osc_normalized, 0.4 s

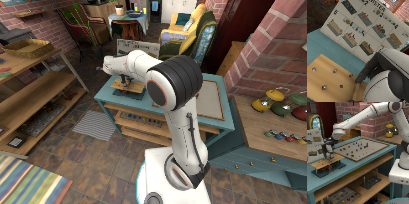R 658 285 104, 7 1 -100, 93 -35 6, 27, tips 20 33 176, 21 98 178, 9 64 89, -15 61 80, -31 59 72. Base. Head -6 51. Camera 17 150 645, 62 -6 -78, -10 -100 0

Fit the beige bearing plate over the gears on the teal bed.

[-0.002, -0.005, -0.028, 0.000, 0.000, 0.000, 0.83, 0.000, 0.000, 0.000, 0.000, 0.000, 0.000, 0.000, 0.000, 0.000, 0.000, 0.000, 0.000, 0.000, 0.000, 0.000, 0.000, 0.000, 0.000, 0.000, 0.000]
